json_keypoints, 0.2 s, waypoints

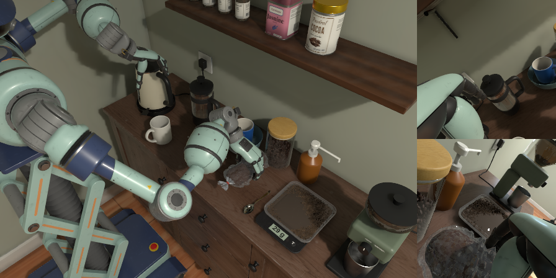R 533 -456 97, 1 0 -100, 17 -99 0, 52, tips 15 2 124, 21 67 126, 4 71 127, -12 79 122. L 449 -66 315, 0 0 -100, -100 0 0, 96, tips 15 12 123, 21 -106 124, 4 -106 125, -13 -107 122. Camera -34 -908 950, 46 54 -70, 73 -68 -4
{"right": {"points": [532.0, -455.8, 216.5, 527.4, -420.3, 96.5, 539.3, -491.2, 96.6], "thumb": [14.9, 2.0, 124.0], "index": [20.9, 67.3, 126.2], "middle": [3.9, 70.5, 126.7], "ring": [-12.0, 79.1, 121.9]}, "left": {"points": [449.0, -65.7, 434.8, 390.9, -65.7, 314.8, 506.9, -65.6, 314.8], "thumb": [15.0, 12.0, 123.1], "index": [21.1, -105.6, 124.2], "middle": [4.0, -106.2, 125.3], "ring": [-12.6, -106.9, 121.5]}}

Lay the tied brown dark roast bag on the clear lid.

{"right": {"points": [525.7, -486.6, 221.8, 519.0, -458.4, 102.0, 535.1, -512.5, 101.6], "thumb": [15.4, 14.0, 124.3], "index": [20.9, 60.8, 125.6], "middle": [3.9, 65.1, 125.4], "ring": [-12.0, 78.6, 121.8]}, "left": {"points": [448.2, -66.0, 435.0, 390.5, -66.0, 314.9, 506.5, -65.8, 315.1]}}
